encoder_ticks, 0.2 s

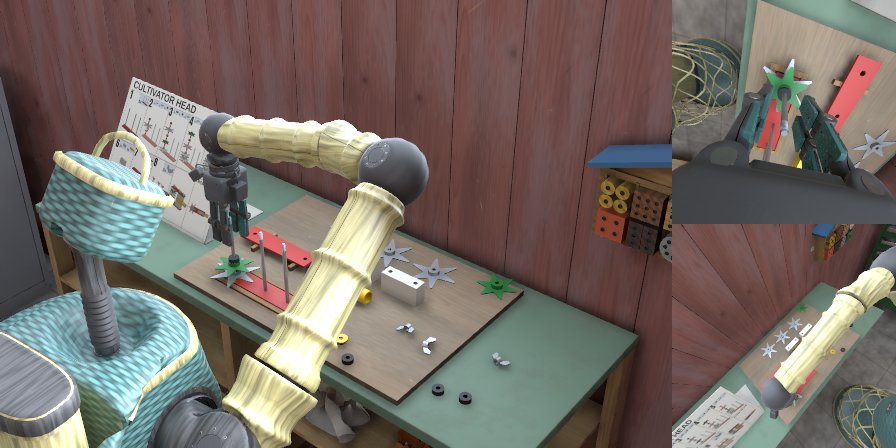R joints 126 5 76 98 -55 -77 -1, 571 234 136, -1 0 -100, 100 -9 -1, 36. Torso joints 473. Camera -588 -949 1194, 67 52 -54, 60 -80 -3
3480,2105,2910,3168,1425,1175,2041,36,473

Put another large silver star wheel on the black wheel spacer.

3503,2111,2938,3128,1455,1122,2017,36,473
